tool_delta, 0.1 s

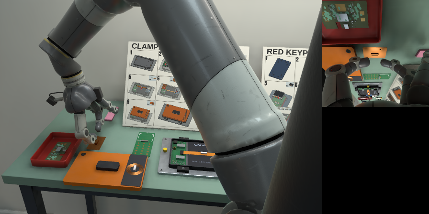R -190 443 670, 24 97 1, 12 -4 99, 26, tips 0 -26 158, 30 125 157, 0 23 160, -30 123 159. Base. Camera 476, 1 46 89, 100 -2 0

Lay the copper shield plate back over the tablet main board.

R502500509500500499499t500500500i500500500m500500500r500502498 B500500500
